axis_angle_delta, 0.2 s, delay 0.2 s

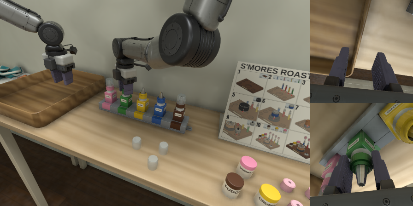R 208 106 110, 0 0 -100, -59 -81 0, 34. L 110 331 149, 0 0 -100, 0 -100 0, 40. Base. Camera -349 -199 422, 82 25 -51, 33 -94 6

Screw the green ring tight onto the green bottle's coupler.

right position: 0.0 0.0 0.0; rotation: 0.00 -0.03 -1.00 4.0; gripper: 4.3
left position: 0.0 0.0 0.0
base: 0.0 0.0 0.0
